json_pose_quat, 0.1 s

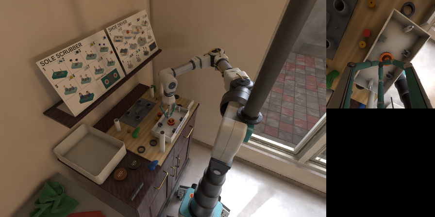R 410 -234 104, 1 0 -100, -100 0 -1, 11, tips 0 -11 199, 11 6 199, -10 6 199. Base. Camera 44 551 1019, 33 -64 -69, -89 -46 0
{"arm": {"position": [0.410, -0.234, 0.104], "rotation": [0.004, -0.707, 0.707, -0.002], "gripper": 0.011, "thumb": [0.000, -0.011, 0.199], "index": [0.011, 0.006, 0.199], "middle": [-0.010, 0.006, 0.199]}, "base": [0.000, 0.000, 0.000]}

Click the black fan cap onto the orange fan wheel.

{"arm": {"position": [0.391, -0.247, 0.092], "rotation": [0.000, -0.707, 0.707, 0.000], "gripper": 0.000, "thumb": [0.000, -0.004, 0.197], "index": [0.001, 0.001, 0.195], "middle": [0.000, 0.000, 0.195]}}
